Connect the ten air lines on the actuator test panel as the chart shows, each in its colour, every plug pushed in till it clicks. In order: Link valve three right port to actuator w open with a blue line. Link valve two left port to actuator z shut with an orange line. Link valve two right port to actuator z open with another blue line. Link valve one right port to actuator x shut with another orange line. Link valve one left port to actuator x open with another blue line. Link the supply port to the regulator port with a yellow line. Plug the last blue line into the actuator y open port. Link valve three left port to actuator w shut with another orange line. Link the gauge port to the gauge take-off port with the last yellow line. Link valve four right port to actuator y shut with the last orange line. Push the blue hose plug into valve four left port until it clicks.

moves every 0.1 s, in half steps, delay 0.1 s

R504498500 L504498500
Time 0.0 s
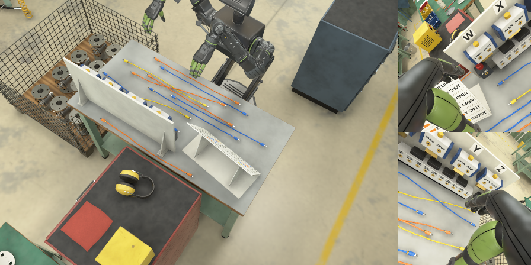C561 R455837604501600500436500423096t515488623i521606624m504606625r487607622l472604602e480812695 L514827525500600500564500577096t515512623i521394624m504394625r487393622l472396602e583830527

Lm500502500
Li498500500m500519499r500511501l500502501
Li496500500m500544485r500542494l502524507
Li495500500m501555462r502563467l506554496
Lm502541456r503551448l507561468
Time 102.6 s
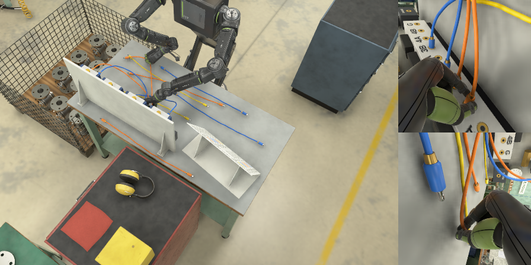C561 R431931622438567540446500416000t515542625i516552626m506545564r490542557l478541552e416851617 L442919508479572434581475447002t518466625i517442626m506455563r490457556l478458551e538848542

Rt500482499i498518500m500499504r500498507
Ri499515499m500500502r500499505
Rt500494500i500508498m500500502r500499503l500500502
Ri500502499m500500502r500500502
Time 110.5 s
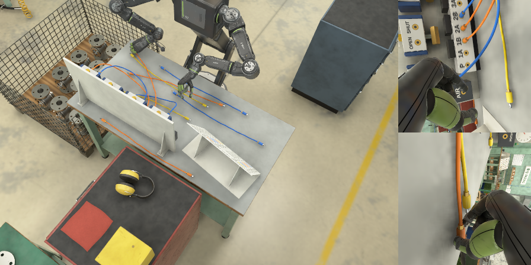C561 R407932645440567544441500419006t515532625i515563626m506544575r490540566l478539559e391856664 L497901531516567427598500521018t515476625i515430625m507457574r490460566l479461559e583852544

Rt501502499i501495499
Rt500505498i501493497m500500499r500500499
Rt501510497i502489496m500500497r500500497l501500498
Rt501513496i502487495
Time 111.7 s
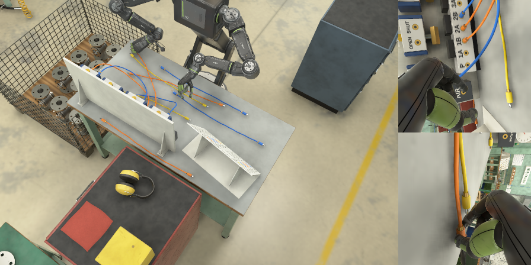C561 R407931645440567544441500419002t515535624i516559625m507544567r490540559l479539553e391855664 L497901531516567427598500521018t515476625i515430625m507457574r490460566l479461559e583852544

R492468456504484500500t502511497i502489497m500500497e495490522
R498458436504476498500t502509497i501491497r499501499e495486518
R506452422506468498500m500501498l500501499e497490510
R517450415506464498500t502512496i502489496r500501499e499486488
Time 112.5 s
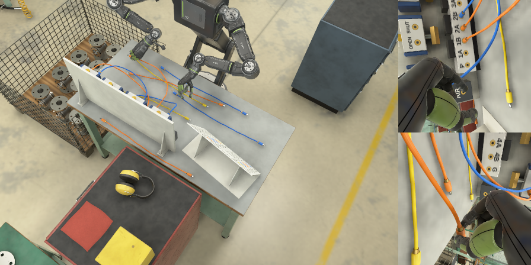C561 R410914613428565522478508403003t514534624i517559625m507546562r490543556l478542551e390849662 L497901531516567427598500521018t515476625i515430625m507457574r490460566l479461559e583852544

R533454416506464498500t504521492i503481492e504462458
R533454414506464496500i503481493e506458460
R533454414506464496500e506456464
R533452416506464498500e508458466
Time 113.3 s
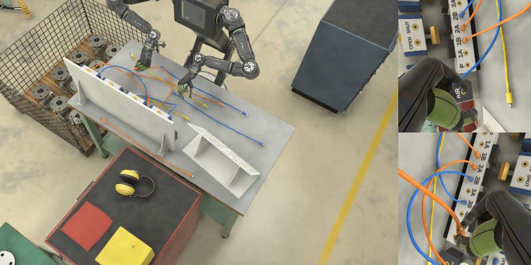C561 R424895575427567489532519407002t515535624i516559626m507545562r490543556l478542551e393832645 L497901531516567428598500521018t515476625i515430625m507457574r490460566l479461559e583852543

R529450413506462498500e520458467
R527454413506462496500
R525454413506464496500
R525454413506464496500
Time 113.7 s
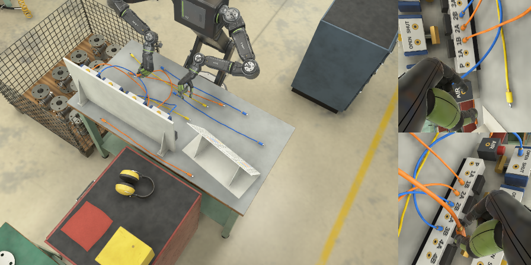C561 R431885555433569473556523420002t515535624i516559626m507545562r490543556l478542551e397823638 L498901531516567428598500521018t515476625i515430625m507457574r490460566l479461559e583852544

R523454413506464498500
R519456413506464498500
R515460415504466498500
R508468424504470498500
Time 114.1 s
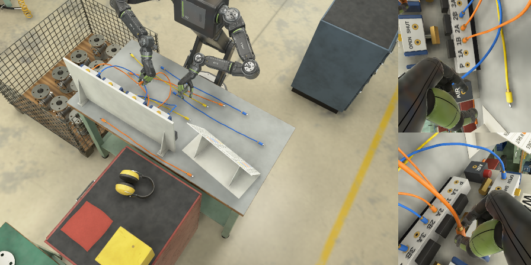C561 R437876535443572460575526439002t515535624i516559626m507545562r490543556l478542551e404817630 L498901531516567428598500521018t515476625i515430625m507457574r490460566l479461559e583852544

R503478440504478498500
R500488462502486498500
R497494482
hold
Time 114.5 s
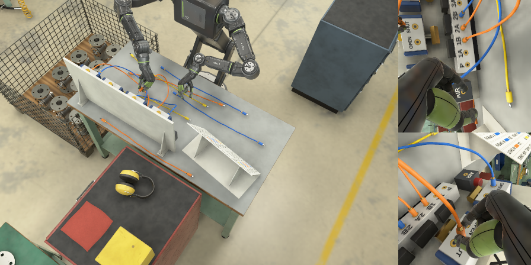C561 R438872523450574454583526451002t515535624i516559626m507545562r490543556l478542551e410818623 L498901531516567428598500521018t515476625i515430625m507457574r490460566l479461559e583852544

Rt503514495i502486495
R500498504t503509497i501492497
hold
hold
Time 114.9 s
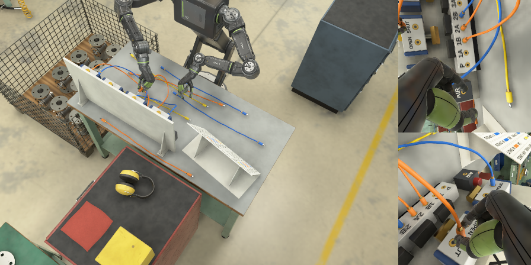C561 R438872522450573454583526451003t515534624i516559626m507545562r490543556l478542551e410818622 L498901531516567427598500521018t515476625i515430625m507457574r490460566l479461559e583852544

hold
hold
R498498506
hold
hold
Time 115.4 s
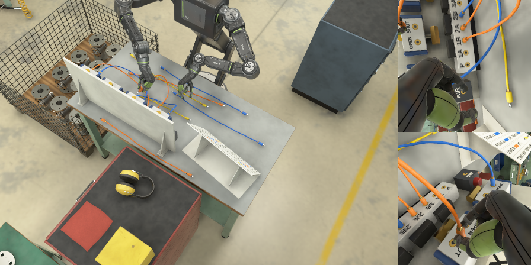C561 R438872522450573454583526451003t515534624i516559625m507545562r490543556l478542551e410818622 L498901531516567428598500521018t515476625i515430625m507457574r490460566l479461559e583852544

hold
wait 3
R498504502498496500500
R494512502498492500500
R488522501498488502500
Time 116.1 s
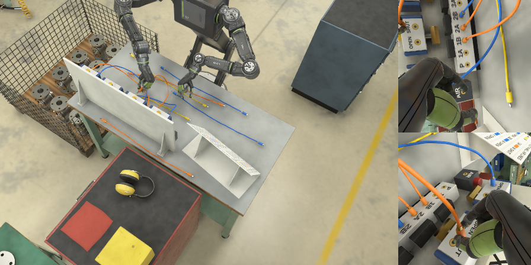C561 R437873522450573453584526451003t515534624i516559625m507545562r490543556l478542551e410819623 L498901531516567428598500521018t515476625i515430625m507457574r490460566l479461559e583852544

R486526501498484502500
R488524501498486502500
R490516501498490500500
R496508502498494500500
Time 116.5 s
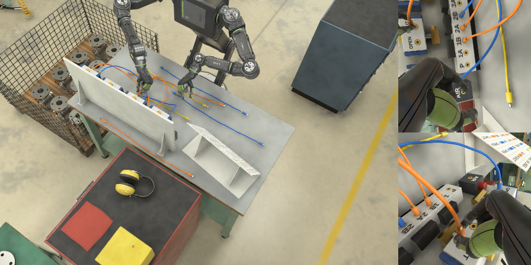C561 R435878522454572448588526460003t515534624i516559625m507545562r490543556l478542551e408824624 L498901531516567428598500521018t515476625i515430625m507457574r490460566l479461559e583852544

hold
hold
hold
hold
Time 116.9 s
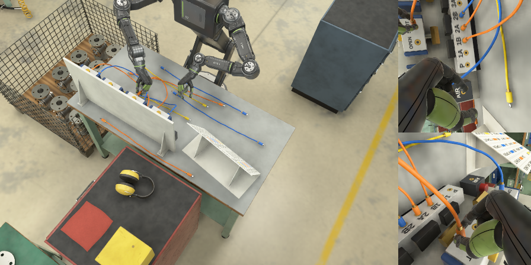C561 R434879521456572446589526462003t515534624i516559625m507545562r490543556l478542551e407825624 L498901531516567428598500521018t515476625i515430625m507457574r490460566l479461559e583852544

hold
R498498502t502511497i502489497
R496498500498500502500t502513496i502488496
R496498498
R494498494e506498494
R492498492
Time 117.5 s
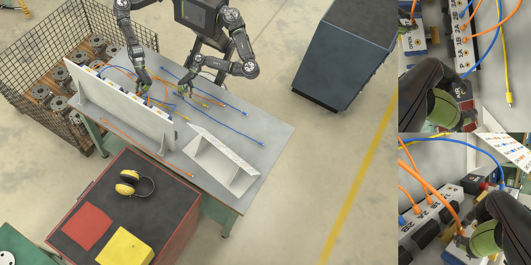C561 R434879521455571445588526461003t515534624i516559625m507545562r490543556l478542551e407825624 L498901531516567428598500521018t515476625i515430625m507457574r490460566l479461559e583852544

R492496492
R494498494
R494498496
R496498498498502500500
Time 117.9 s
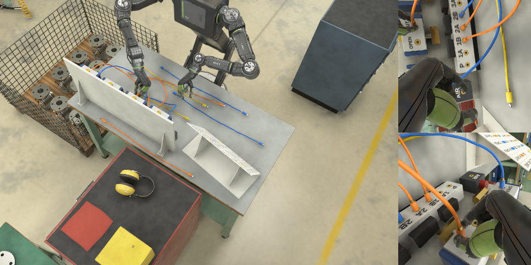C561 R432879518455571445588526461003t515534624i516559625m507545562r490543556l478542551e409826622 L498901531516567428598500521018t515476625i515430625m507457574r490460566l479461559e583852544

R496496500t502515495i502487496
Rt502517494i503485495
Rt502520493i503482493
Rt503525490i504476490
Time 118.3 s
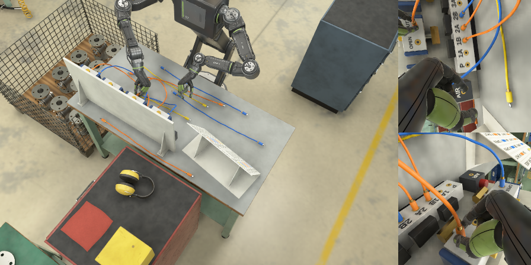C561 R432879518455571445588526461003t516535624i516559626m507545562r490543556l478542551e409826622 L498901531516567427598500521018t515476625i515430625m507457574r490460566l479461559e583852544

R498498500t503528488i504472487
R496496496t504530486i506471486
R491496489
R487498485t503530486
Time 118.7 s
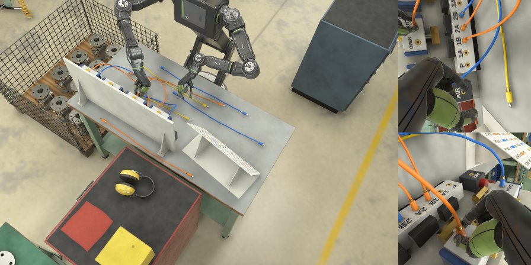C561 R432879518455571445588526461002t516535624i516559625m507545562r490543556l478542551e409826622 L498901531516567427598500521018t515476625i515430625m507457574r490460566l479461559e583852544

R487498483
R483498481
R485500483
R489500489t499528487i506470486
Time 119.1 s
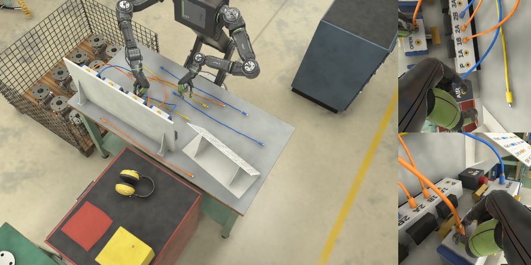C561 R431879515455571446588526461001t519536624i516559625m507545562r490543556l478542551e411828620 L498901531516567427598500521018t515476625i515430625m507457574r490460566l479461559e583852544

hold
hold
R496500500t498526489i506472487
R502500506t497525490i505474488
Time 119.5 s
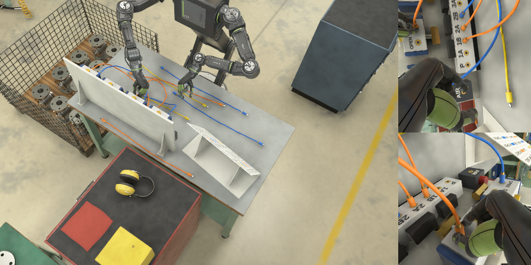C561 R431879515455571446588526461001t519536624i516559626m507545562r490543556l478542551e411828620 L498901531516567427598500521018t515476625i515430625m507457574r490460566l479461559e583852544

R502500506t497524490
Rt498523490i505475489
Ri505476489
Rt498522491i504476490
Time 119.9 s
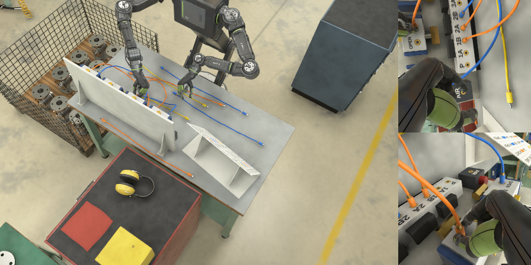C561 R431879516455571445588526460002t517535624i516559626m507545562r490543556l478542551e410827621 L497901531516567428598500521018t515476625i515430625m507457574r490460566l479461559e583852543

Rt497518493i503480492r500501499 L502498502
R500498502t496510497i502489496m500500499l500501499 L504498500
R498498500t497508498i501491497 L506500498
R498498498t500503499i502497499m500500501r500499500l500500501 L512500495500496500500
